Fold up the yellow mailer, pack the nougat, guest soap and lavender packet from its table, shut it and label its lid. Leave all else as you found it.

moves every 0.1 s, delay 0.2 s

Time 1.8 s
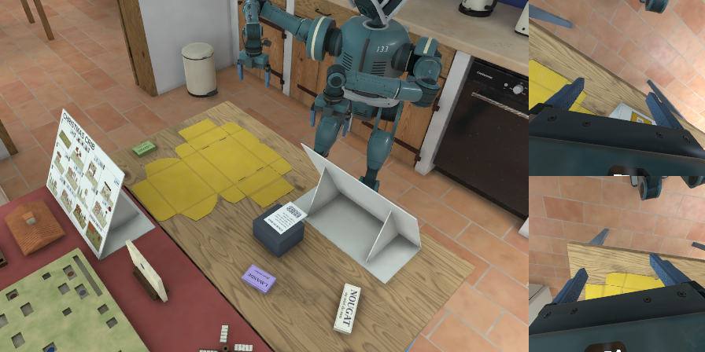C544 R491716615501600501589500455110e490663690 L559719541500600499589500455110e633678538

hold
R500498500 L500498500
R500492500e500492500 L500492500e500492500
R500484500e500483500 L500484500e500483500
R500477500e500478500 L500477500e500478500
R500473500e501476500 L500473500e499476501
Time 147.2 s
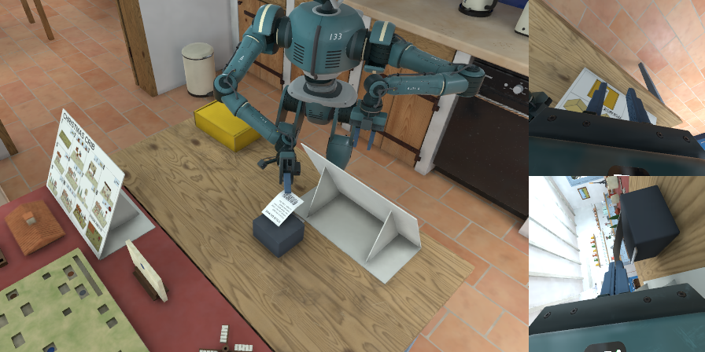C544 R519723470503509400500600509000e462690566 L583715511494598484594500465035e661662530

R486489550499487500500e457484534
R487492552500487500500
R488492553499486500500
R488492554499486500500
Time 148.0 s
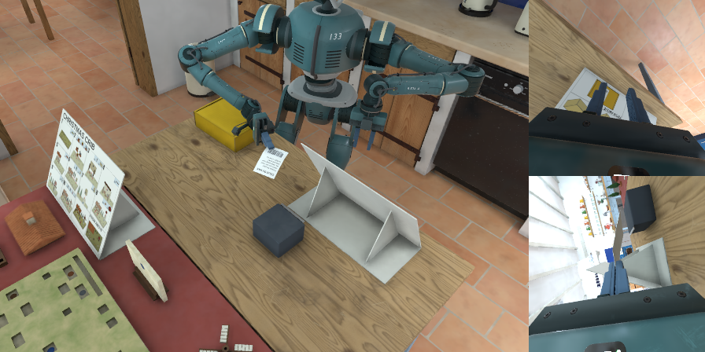C544 R507715511536509407497600508000e432680597 L583715512494598484594500465035e661662530

R498499509
hold
hold
B499499499
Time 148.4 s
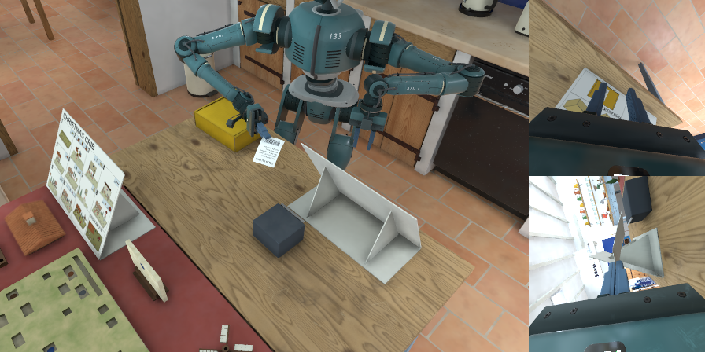C544 R505714520544509411496600508000e427677611 L583715512494598484594500465035e661662530

B494496493
B485490481
B475483467
B466477455
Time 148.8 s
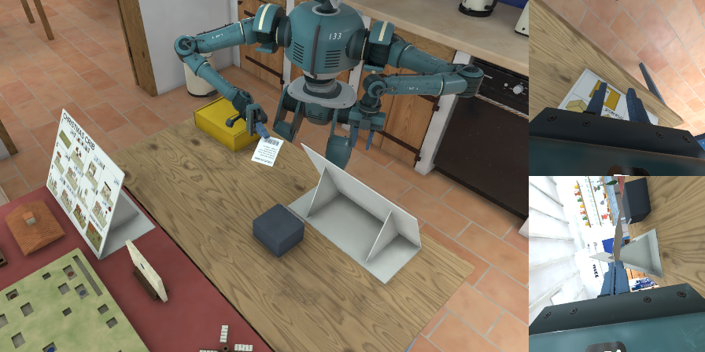C544 R502714524542509410496600508000e426677617 L579715514494599484593500463035e658662531

B459473446
B454471440
B453470438
B454470440
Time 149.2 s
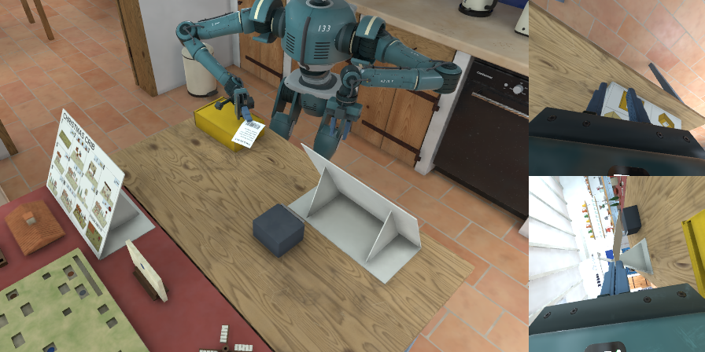C544 R486714549529509405498600509000e423677645 L562715529492599485587500451035e645662535

B458472445
B464476452
B472482463
B482488476
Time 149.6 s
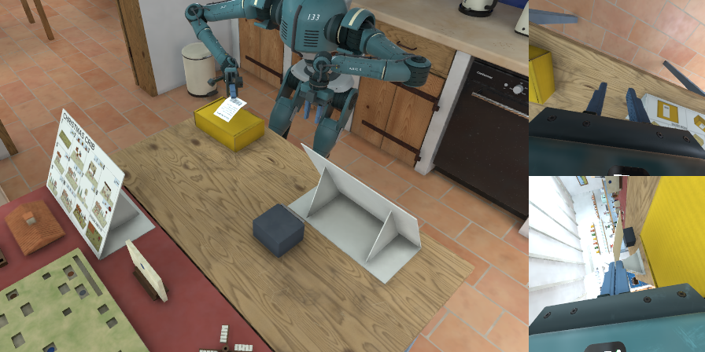C544 R471714586512509401499600509000e426677693 L541715553489598486577500436035e624662544

B492495490
hold
hold
hold
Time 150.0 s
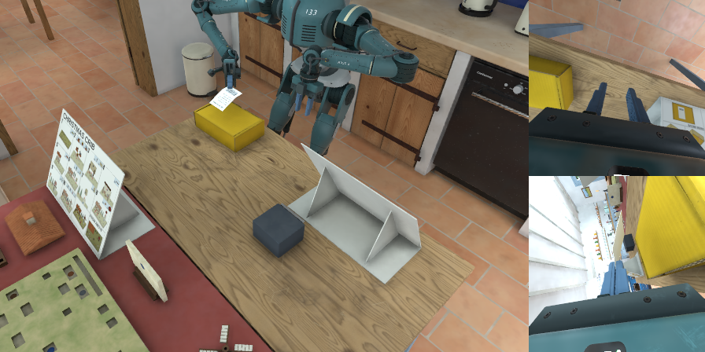C544 R468714599506509401500600509000e430677713 L536715562488598487573500432035e616662549

hold
hold
hold
R500502500 L480502501
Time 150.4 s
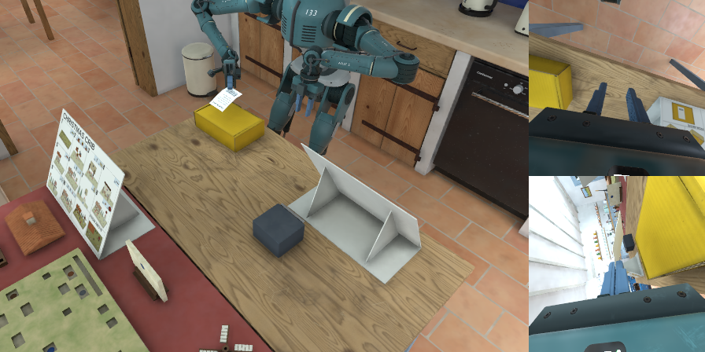C544 R468714599506509401500600509000e430677713 L536715562488598487573500432035e616662549

R500505500 L460504501
R499507500 L449505502500501500500
R499506500 L446504502
R500505500 L446504502
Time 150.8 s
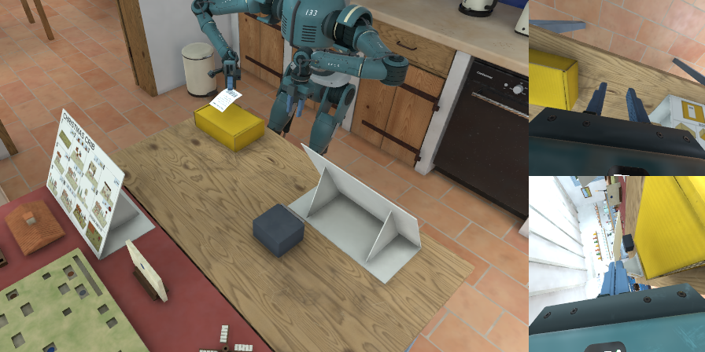C544 R468715599506509401500600509000e430678713 L525716562489599487573500432035e606662546

R500506500 L445505502e446501501
R499507500 L446505502500501500500e449499505
R500506501 L445504502
R500506501 L446504501
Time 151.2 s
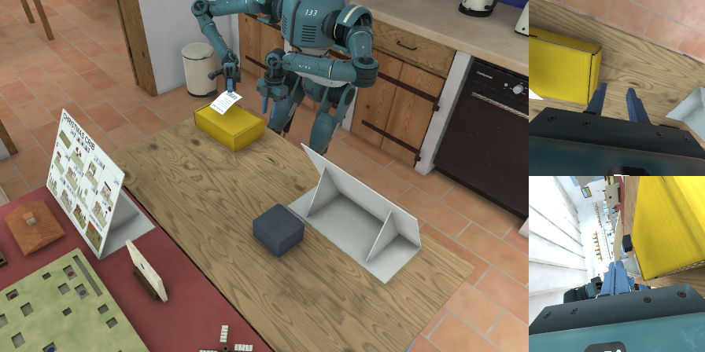C544 R467718599506509401500600509000e430680712 L499718563489599488572500431035e577663545

R500506500 L446505501499501501500
R499506500 L449505501
R499504500 L455504502500501501500
R500502500 L473502501
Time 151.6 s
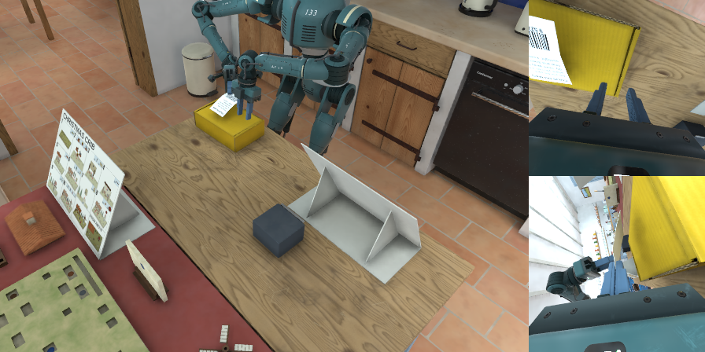C544 R467721599506509401500600509000e431681712 L476721564489599488572499430035e555665552

hold
L499499498
hold
hold
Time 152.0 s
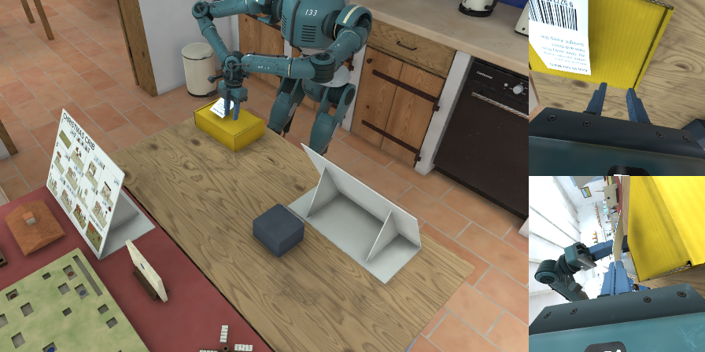C544 R467721599506509401499600509000e431682712 L469721564488599488571500430035e549665555

L500500500
hold
R500503500 L495502506
R500509500 L484505518e484500511
R499513500500501500500 L474507529e471500520
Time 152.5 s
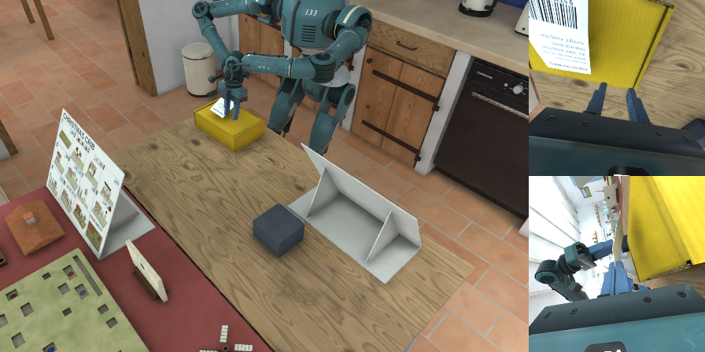C544 R467722599506509401499600509000e431682712 L468721565488599488571500430035e548666556

R499514500 L468508536
R500513500 L473513532
R500513499 L483519521
R500511499e501503495 L492520510
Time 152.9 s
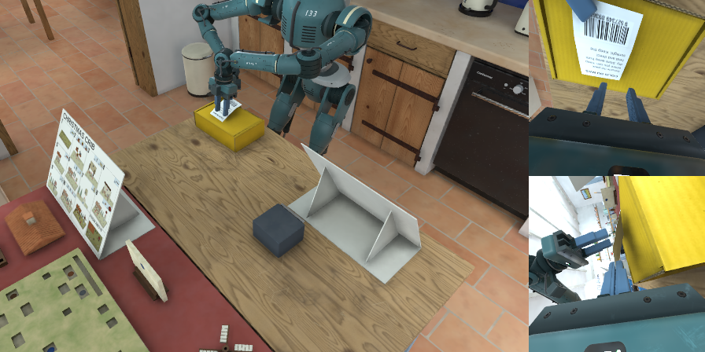C544 R467726599506509401500600509000e431684711 L457724577488599488571500430035e538666563

L497516504
L500513500
L500513500
R500499501500500500512 L500509499
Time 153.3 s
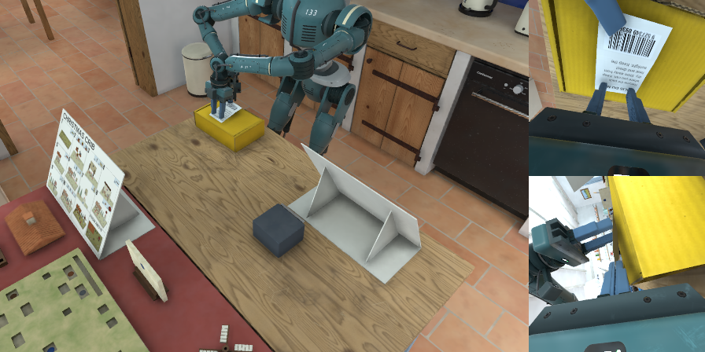C544 R467730599505509401500600509000e432686709 L454733581488599488571500430035e533671569

R500498503 L500507499
R500497504
R499498504
R499498508
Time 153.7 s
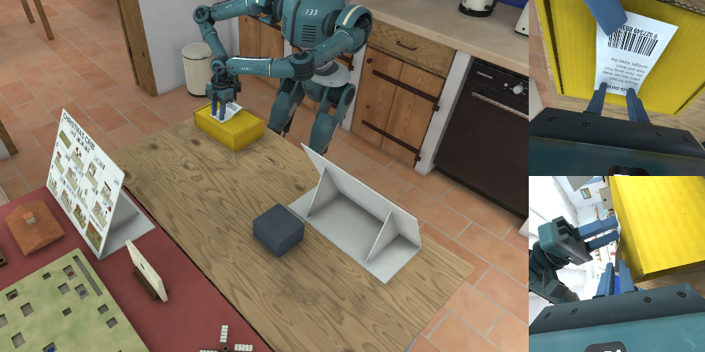C544 R467729600505509401499600509012e432686710 L454733581488599488571500430035e533672569

R498497516
R499496522
R498496524
R499497519
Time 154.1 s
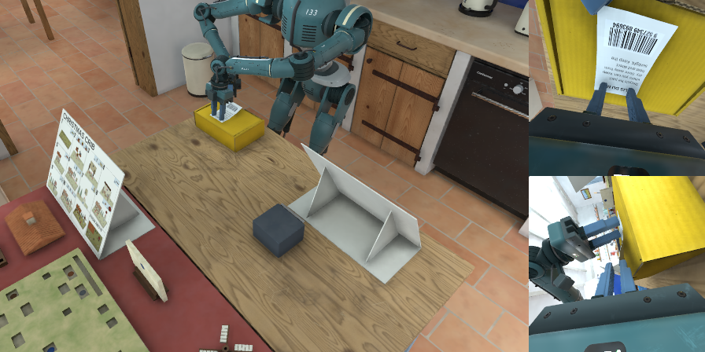C544 R467728606505509401500600509012e432684717 L454733581488599488571500430035e533672569

R499499509
R499500501
hold
hold
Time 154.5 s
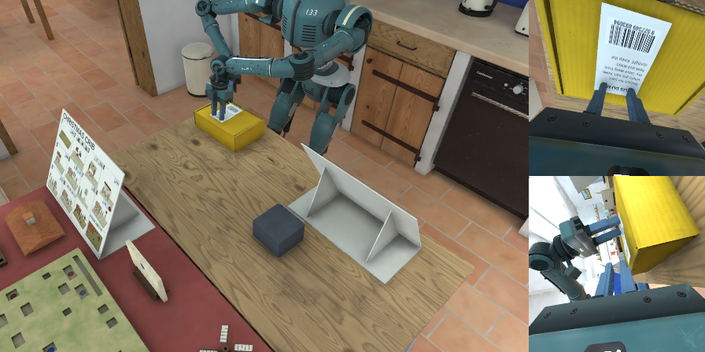C544 R467727612505509401500600509012e433682722 L454733581488599488571500430035e533672569

hold
hold
R499501499
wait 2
R499500499
hold
R497500502 L501506500
R489498517 L502499501
R481495534 L504493503
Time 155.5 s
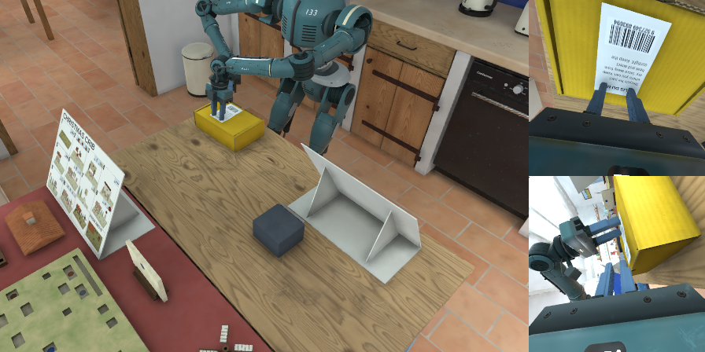C544 R466727612505508401499600508012e433682722 L454733581488598488571500430035e533672569

R476493544 L511491511
R474493547 L516494517
R474493548 L514501514
R473493548 L509506509
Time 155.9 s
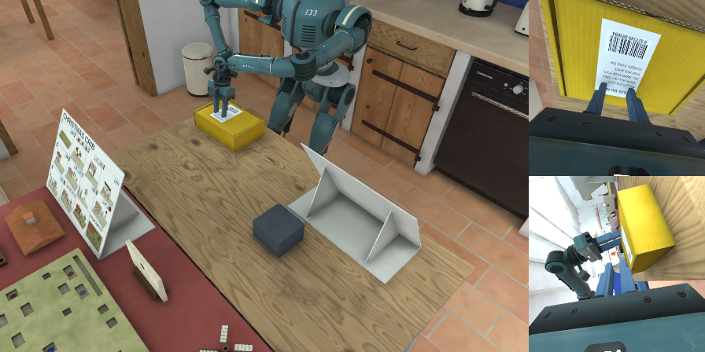C544 R456724629505509400500600509012e440673741 L458731586488598488571500430035e536671566

R473493547 L505510504
R474493547e531484532 L502511501e501502500
R474493547 L500508500
R474493547500500500500 L500505500
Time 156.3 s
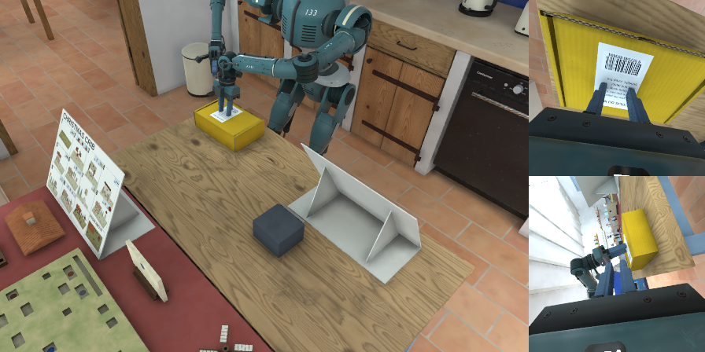C544 R444721649505508400500600508012e452664757 L460734588488598488571500430035e537672565

R475494544501499500500 L501498502
R478494538 L504492504
R487496523 L510490511
L516494516
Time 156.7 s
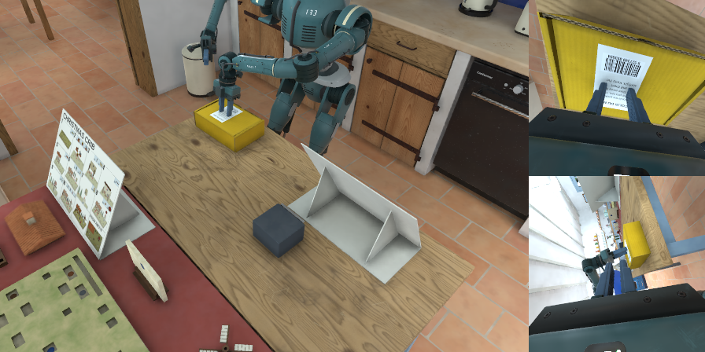C544 R433718668505509401499600509012e461658764 L461732589488599488571500430035e537671565

R499500500 L515501514
L509507509
L504511504
L501511501
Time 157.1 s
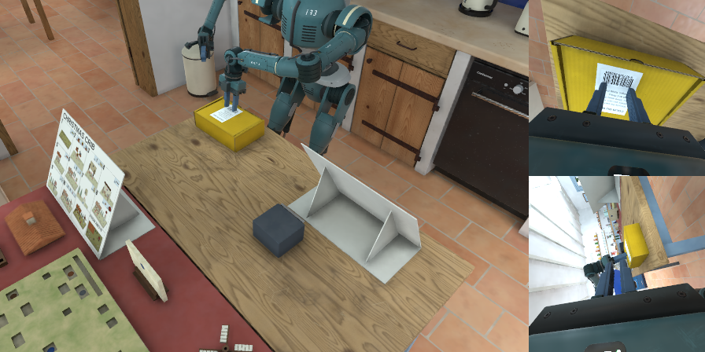C544 R432717670506509401499600509012e462657764 L467731594488598488571500430035e539670563

L500507500
hold
hold
R500500499500500500540 L500491500
R500500500500500500540 L503477498500500500540e501485497
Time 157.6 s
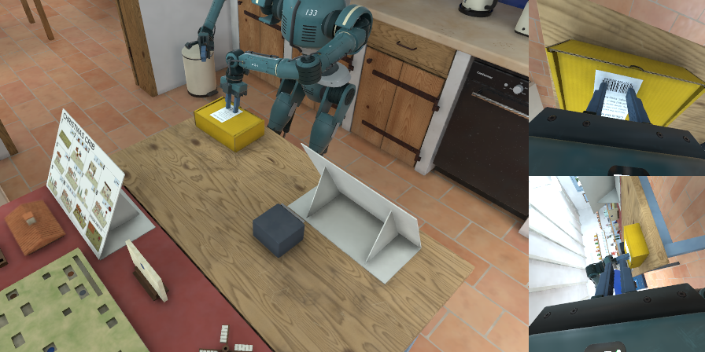C544 R432717670506509401499600509012e462657764 L467734595487598488571501430035e539672563

R500500500500500500540 L512467489500500499540e511479489
R500500500500500500540 L523468481501500498539e522483482
R500500500500500500540 L530472475502500498500e531487477
R500500500500500500537 L533476472503500498500e535489478
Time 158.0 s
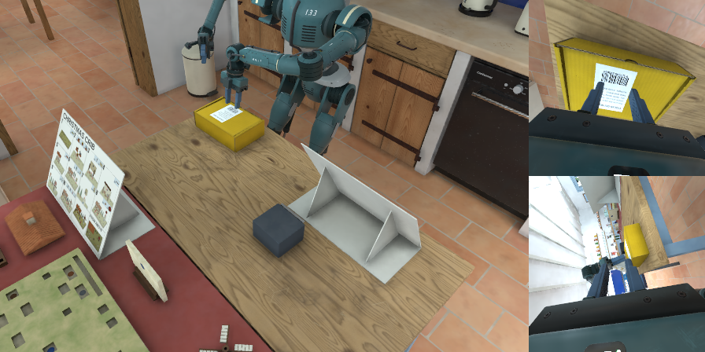C544 R432717670506509401499600509034e462657764 L469726593488599488571500430050e541667561

L535477471503500497500e537488480
L534478472503500497500
L531480475
L526483479502500498500
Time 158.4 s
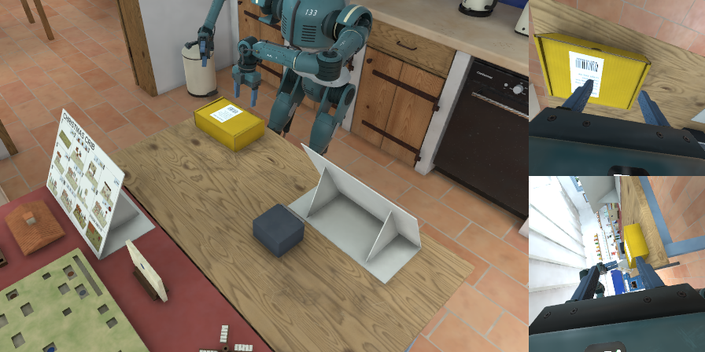C544 R432717670506509401500600509070e462657764 L483714581491599491571500430080e556661552

L515491487
L504497496
L500500500
hold
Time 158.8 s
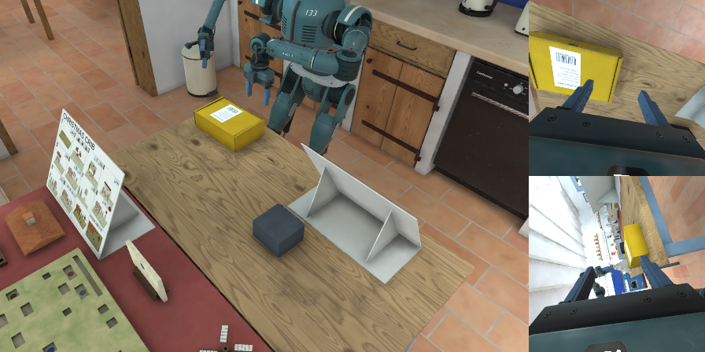C544 R432717670506509401499600509080e462657764 L494708572493600494571501430080e568659548

hold
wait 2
R501500500 L500501499
hold
hold
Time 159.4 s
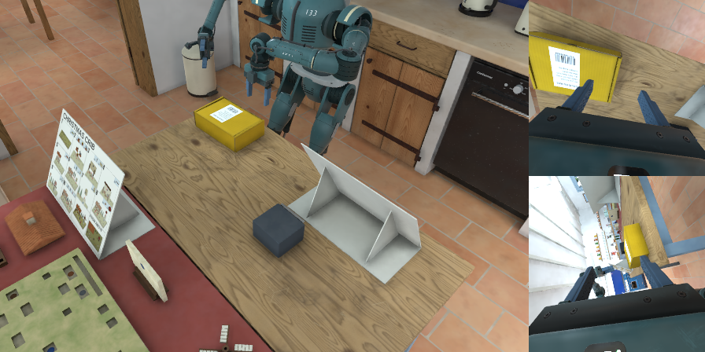C544 R432717670506509401500600509080e462657764 L494708572494600494571500430080e568659548

hold
hold
hold
hold
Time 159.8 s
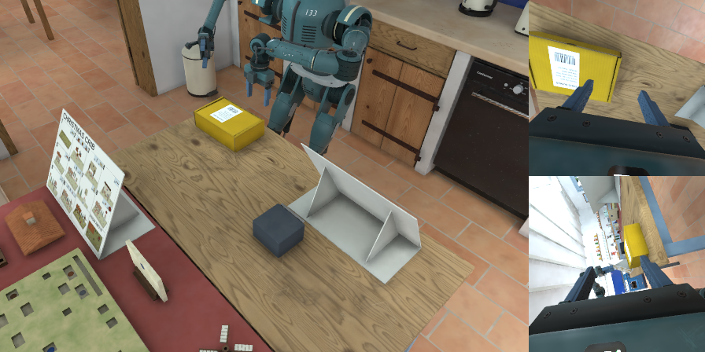C544 R433717670506509401500600509080e462657764 L494708572494600494571500430080e568659548

hold
hold
hold
hold
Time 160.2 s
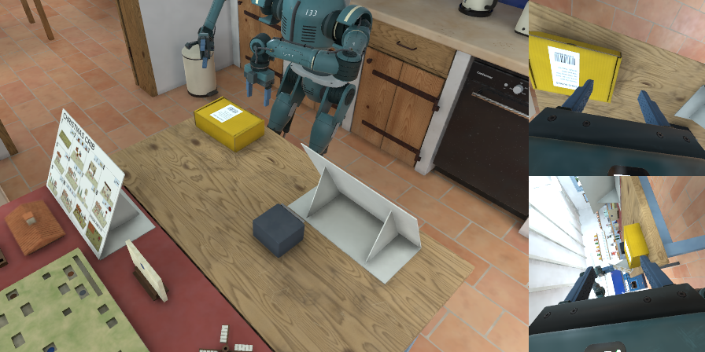C544 R433717670506509401500600509080e462657764 L494708572494600494571500430080e568659548

done
